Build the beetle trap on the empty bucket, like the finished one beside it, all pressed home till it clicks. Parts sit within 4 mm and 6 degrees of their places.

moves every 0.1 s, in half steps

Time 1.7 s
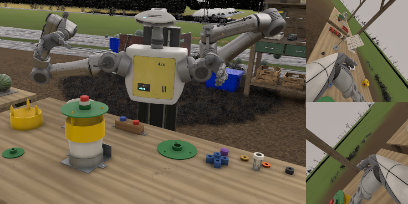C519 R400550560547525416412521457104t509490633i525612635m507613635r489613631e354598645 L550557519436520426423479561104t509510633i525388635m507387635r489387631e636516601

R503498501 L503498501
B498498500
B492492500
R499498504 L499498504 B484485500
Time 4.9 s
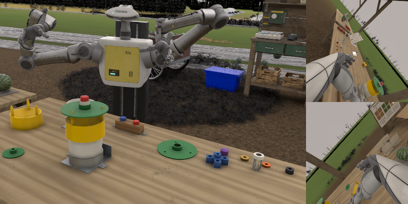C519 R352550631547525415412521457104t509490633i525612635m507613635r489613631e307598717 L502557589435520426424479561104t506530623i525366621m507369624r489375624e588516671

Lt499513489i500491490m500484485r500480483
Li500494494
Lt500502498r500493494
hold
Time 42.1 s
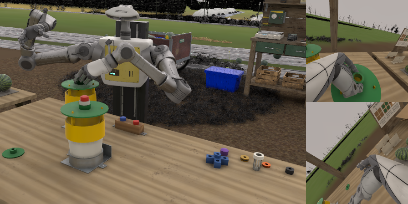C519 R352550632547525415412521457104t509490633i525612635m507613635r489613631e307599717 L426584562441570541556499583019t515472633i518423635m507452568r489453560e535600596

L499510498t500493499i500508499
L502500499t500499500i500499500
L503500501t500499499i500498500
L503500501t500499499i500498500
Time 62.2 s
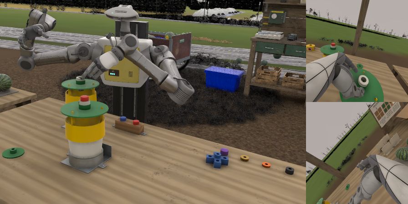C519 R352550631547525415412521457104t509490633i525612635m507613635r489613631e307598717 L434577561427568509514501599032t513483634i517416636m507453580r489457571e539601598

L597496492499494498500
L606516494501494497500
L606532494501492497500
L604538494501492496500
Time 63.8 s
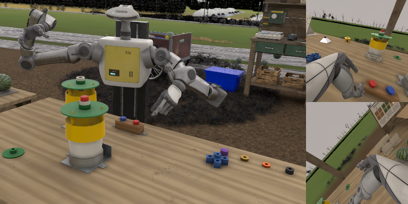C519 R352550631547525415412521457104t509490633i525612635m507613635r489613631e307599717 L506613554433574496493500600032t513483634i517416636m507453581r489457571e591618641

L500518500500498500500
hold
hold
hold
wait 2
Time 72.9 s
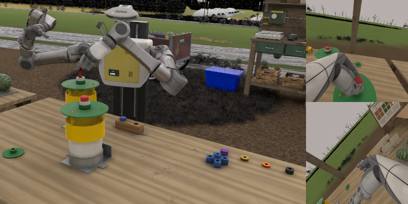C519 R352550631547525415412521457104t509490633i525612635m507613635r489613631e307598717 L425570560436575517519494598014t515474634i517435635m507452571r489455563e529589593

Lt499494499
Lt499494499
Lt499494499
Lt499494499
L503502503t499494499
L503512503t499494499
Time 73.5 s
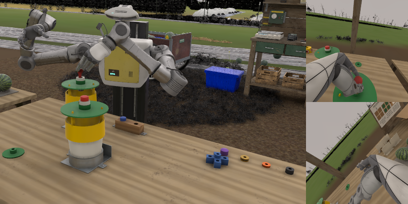C519 R352550631547525415412521457104t509490633i525612635m507613635r489613631e307598717 L425571560436575517519494598014t515474634i517435635m507452571r489455563e530589593

L503520501t499494499
L503524501t499494499
L503522501t499494499
L503516501t499494499
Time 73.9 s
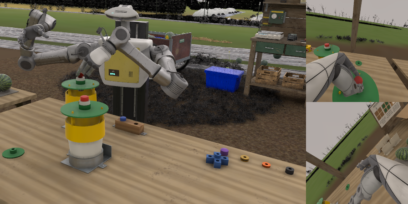C519 R352550631547525415412521457104t509490633i525612635m507613635r489613631e307598717 L426575560436575517519494598014t514474634i517436635m507452571r489455563e531593594

L503510501t499497499i500502499
Lt500499500i500499500
Lt500501500
L503500501i500499500
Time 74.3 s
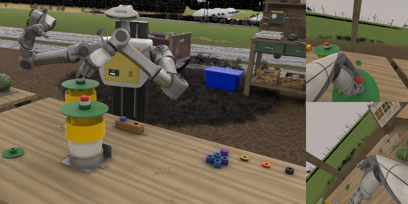C519 R352550631547525415412521457104t509490633i525612635m507613635r489613631e307598717 L426577560436575517519494598016t514475634i517434635m507452571r489455563e531594594

Li500499500
Lt500501500i500498500
Lt499504499i499494500
Lt499506500i499490501m500501503r500501504
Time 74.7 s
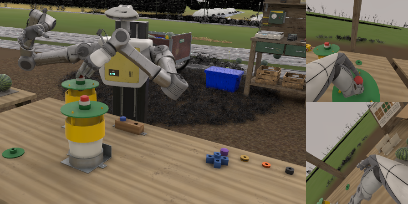C519 R352550631547525415412521457104t509490633i525612635m507613635r489613631e307598717 L426577560436575517519494598019t514477634i517432635m507452571r489455563e531594594

Lt499503500i499491501m500502504r500501506
Lt500499500m500502505r500501506
L503490501t500497500i500498500m500501504r500500504
L503478501t500497500
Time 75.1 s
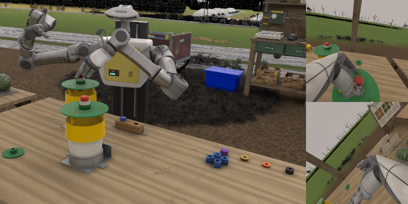C519 R352550631547525415412521457104t509490633i525612635m507613635r489613631e307598717 L426576560436575517519494598024t514479634i516423636m507455576r489456570e531594594

L503472503m499500502
L506474506m499499502r500500501
L508482506
Lm500499502
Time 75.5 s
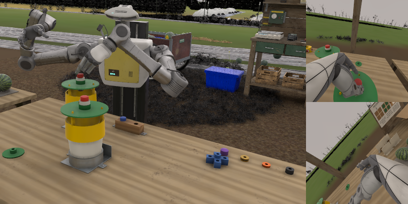C519 R352550631547525415412521457104t509490633i525612635m507613635r489613631e307598717 L426572561436575517519494598023t514477634i516422636m506454579r489456571e530590593

hold
Lm500499501
hold
Lt501496500i500504500
Lt501495500i500506500
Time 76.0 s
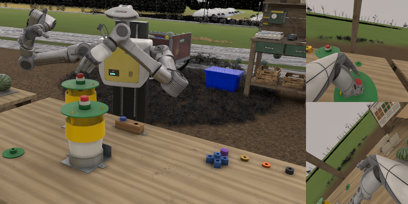C519 R352550631547525415412521457104t509490633i525612635m507613635r489613631e307598717 L426571561436575517519494598020t514475634i516424636m507453580r489456571e530590593

Lt501495500i500506500
Lt501496500i500506500
Lt501496500i500506500
Lt500496500i500506500
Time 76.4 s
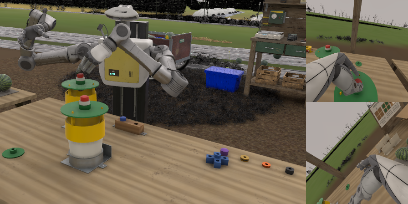C519 R352550631547525415412521457104t509490633i525612635m507613635r489613631e307598717 L426572561436575517519494598011t515470634i517431636m507453580r489456571e530590593

Lt501496500i501507500
Lt501496500i501507500
Lt501496500i501507500
Lt501496500i501507500
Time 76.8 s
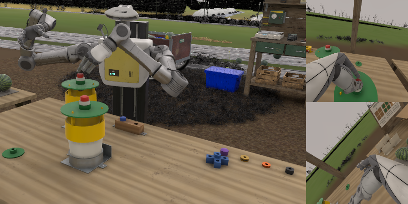C519 R352550631547525415412521457104t509490633i525612635m507613635r489613631e307598717 L426572561436575517519494598002t516465634i518440636m507453580r489456571e530590593

Lt501496500i501506499
Lt501496500
Lt501496500
Lt501496500
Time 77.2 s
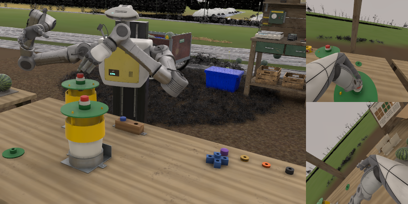C519 R352550631547525415412521457104t509490633i525612635m507613635r489613631e307598717 L426572561436575517519494598000t517460634i519445635m507453580r489456571e530590593

L503502503t501496500
L503510503t501495500
L503518501t500498500
L503520501t500495498i500505498m500500499r500500499
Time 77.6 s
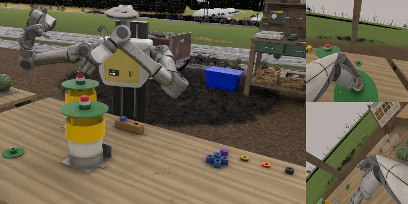C519 R352550631547525415412521457104t509490633i525612635m507613635r489613631e307598717 L426573561436575517519494598000t517457635i518443636m507453580r489456571e531592594

L503524501t501494498i501507498m500500497r500500497
L502532499501500497500t501490496i502511496m500500496
L501540497t501489496i502512496r500500497
L501546496t501490497m500500497r500500497
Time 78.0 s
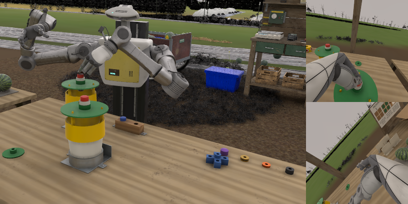C519 R352550632547525415412520457104t509490633i525612635m507613635r489613631e307598717 L427574562435574516519495598000t518455633i519445636m507453576r489456568e532593594

L500548494t501491497m500500497r500500497
L498548494t501491497m500500497r500500497
Lt501491497m500500497r500499497
Lt501491497m500500497r500499497
Lt501491497m500500497r500499497
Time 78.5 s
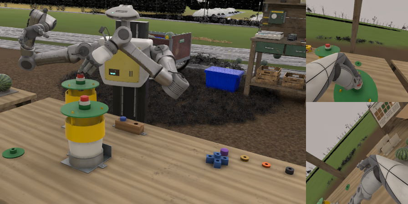C519 R352550632547525415412521457104t509490633i525612635m507613635r489613631e307599717 L427574562434574516519496598000t518454633i519444636m507453571r489455563e532594594

L498542494t501491497m500500497
L498528494t501491497m500499498r500499498
L498516494t501491497m500499498
L498504494t501491497r499499499
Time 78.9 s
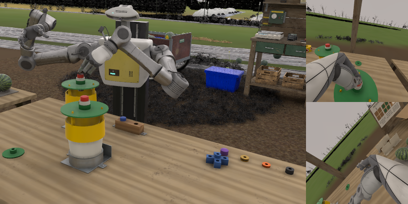C519 R352550632547525415412521457104t509490633i525612635m507613635r489613631e307598717 L427574562436575517519494598000t518455633i519445636m507452568r489454560e531593594

L502492495t501490497
L508480497t501490497
L521462499498498501500t501489497
L537444498496494501500t501489497
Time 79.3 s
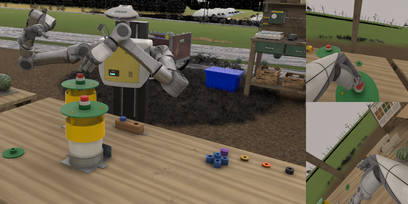C519 R352550631547525415412521457104t509490633i525612635m507613635r489613631e307598717 L428570560436575517518493598000t517456634i519445636m507452568r488454560e531589593

L557446493494492502500t500493497i500507497m500500501r500500501
L576466487494490502500t498509500i498490501m500501505r501502505e554486509
L583484482495488504500t495527500i497472501m500502508r501503507e562502515
L575496483495490504500t495532500i498469500m500501507r500501506e556510517
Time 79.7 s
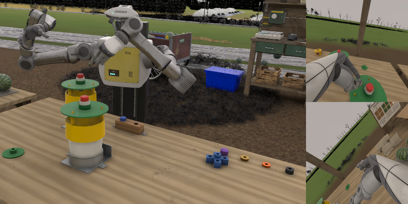C519 R352550631547525415412521457104t509490633i525612635m507613635r489613631e307598717 L442562557434575509511498599006t516466634i517434637m507453573r489456565e541586595

L555500488494492502500i499475499r500501506
L538504493m500500502r500500505
L522502497m500500504
Lr500500501
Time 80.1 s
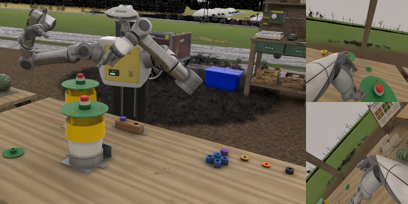C519 R352550631547525415412521457104t509490633i525612635m507613635r489613631e307599717 L450563555433574505508500600041t512489634i516410636m507453578r489456571e548588597

hold
hold
hold
hold
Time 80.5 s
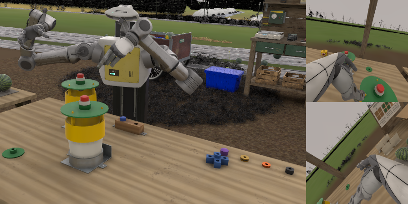C519 R352550631547525415412521457104t509490633i525612635m507613635r489613631e307599717 L450563555433574505508500600042t512490634i516409636m507453580r489456571e548588597

hold
hold
hold
hold
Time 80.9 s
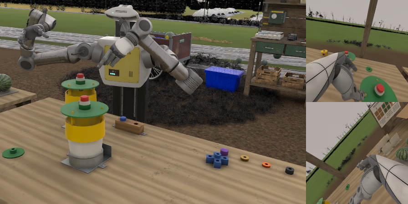C519 R352550631547525415412521457104t509490633i525612635m507613635r489613631e307599717 L450563555433574505508500600042t512490634i516409636m507453580r489456571e548588597

done
